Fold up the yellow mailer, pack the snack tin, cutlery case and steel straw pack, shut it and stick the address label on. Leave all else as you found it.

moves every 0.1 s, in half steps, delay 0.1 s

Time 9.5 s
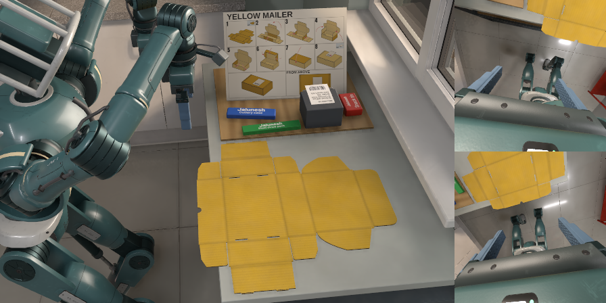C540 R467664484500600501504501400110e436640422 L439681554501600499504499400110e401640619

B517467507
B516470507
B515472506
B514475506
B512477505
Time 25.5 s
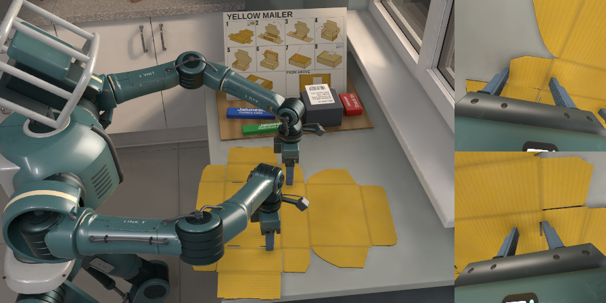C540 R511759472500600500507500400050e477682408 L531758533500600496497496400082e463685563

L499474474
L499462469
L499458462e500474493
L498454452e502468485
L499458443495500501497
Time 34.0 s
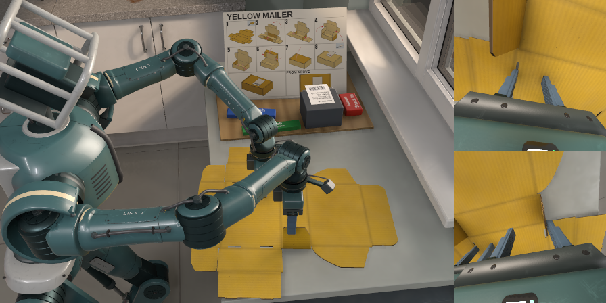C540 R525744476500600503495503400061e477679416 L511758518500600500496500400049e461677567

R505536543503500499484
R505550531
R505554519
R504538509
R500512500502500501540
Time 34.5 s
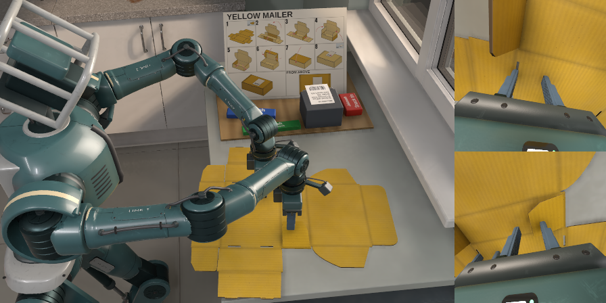C540 R526755484500600505495505400040e478686425 L511758518500600500496500400049e461677567

R491474476e501470463
R476446453
R450448443500500500500
R429470447
R416492453
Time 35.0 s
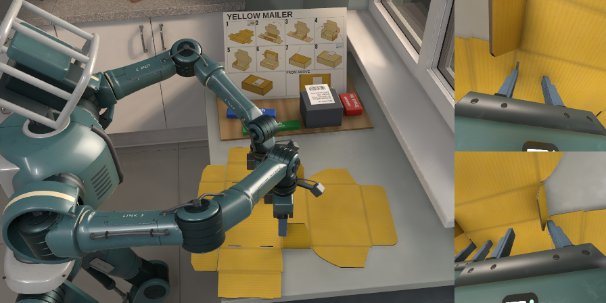C540 R518746475501600506496506400072e477679413 L511758518500600500496500400049e461677567

R408504459
R405510465
R404514469
R403516471e478486450
R405518472
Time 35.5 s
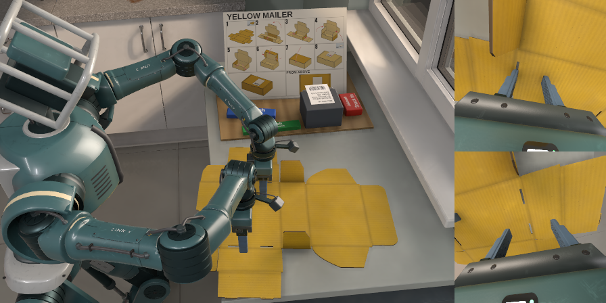C540 R493747465501600505495505400080e472674393 L511758518500600500496500400049e461677567

R408524471
R416534473
R443546483
R472552493
R492540498
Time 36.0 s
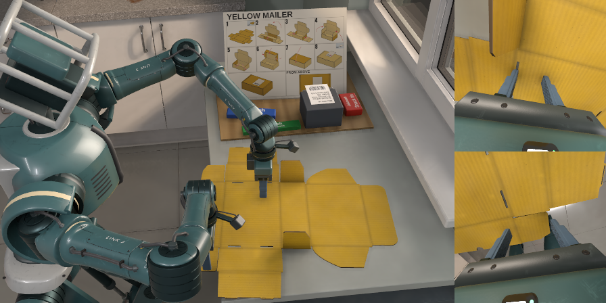C540 R471757458501600505495505400080e468676385 L511758518500600500496500400049e461678567

R502522501
R504510500500500500500
hold
hold
R504504509
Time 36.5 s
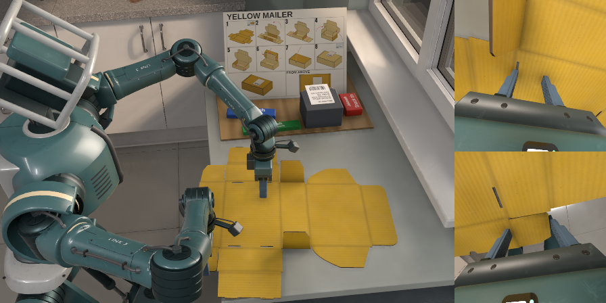C540 R471759458501600506495506400080e468678385 L511758518500600500496500400049e461677567

R502504520
R502506520
R503504518
R505492515
R505476515
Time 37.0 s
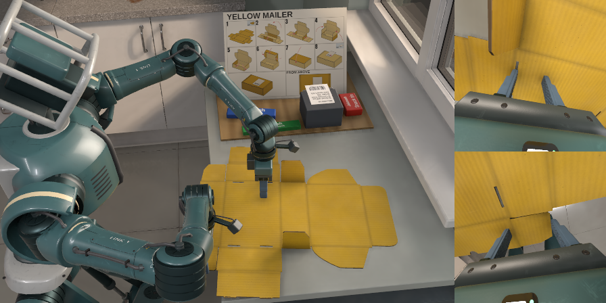C540 R471759460500600504495504400082e470677387 L511758518501600500496500400050e461678567

R507458520e499472506
R507450527e499466509
R509446540
R509450552505498499497
R510466566
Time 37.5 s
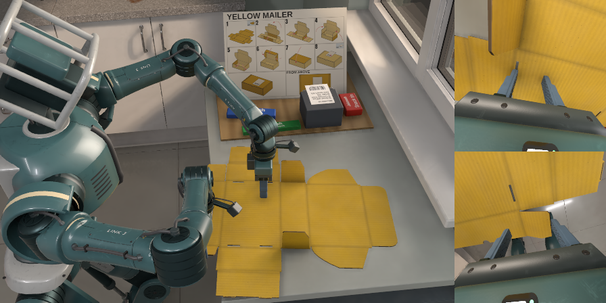C540 R471747464500600503495503400081e470671390 L511758518501600500495500400050e461678567

R508484570504498500486
R505500566
R507510560502500501481
R506524552
R505538543500500500483
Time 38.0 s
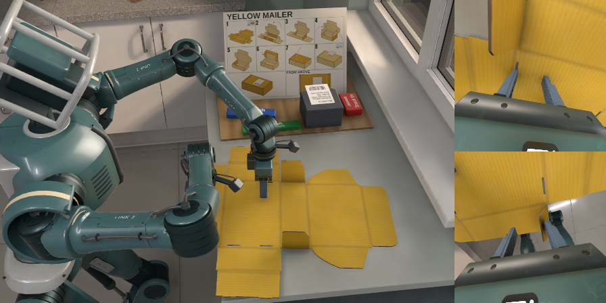C540 R472745481500600505495505400053e474670404 L511758518501600500495500400050e461677567

R504550528e510520538
R505554519
R504538509
R505510499502500501540
R516470470
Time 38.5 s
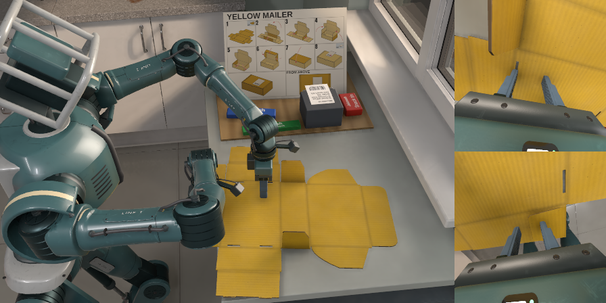C540 R472755486500600505495505400045e477676412 L511758518501600500495500400050e461677567

R531442444
R555448430
R572472426
R569496415
R556508401
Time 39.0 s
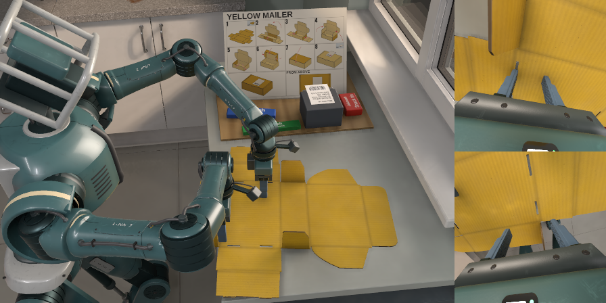C540 R486745468500600506495506400080e471672393 L511758518501600500495500400050e461677567

R540514393e463508418
R529516392e456506418
R524522393e455512427
R522532399
R517548429
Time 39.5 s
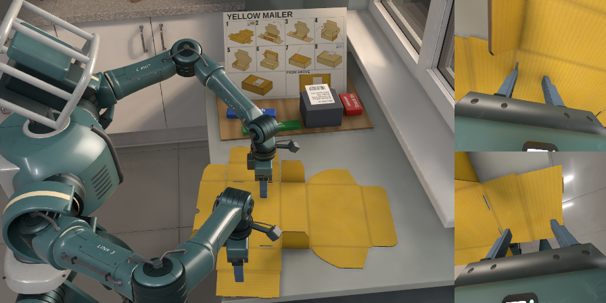C540 R494750440501600506495506400080e460676372 L511758518501600500495500400050e461677567

R511556462
R505544487
R504524498
hold
hold
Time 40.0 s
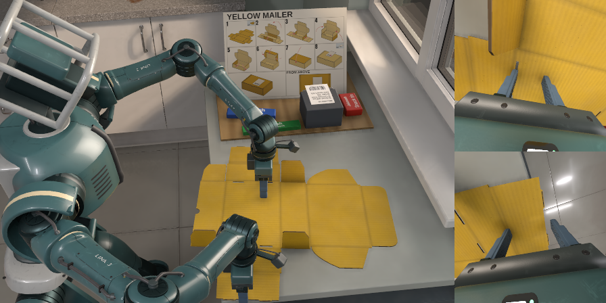C540 R495759435501600506495506400080e459680370 L511758518501600500495500400050e461677567

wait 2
R504504500
R506504501
hold
R503504502
hold
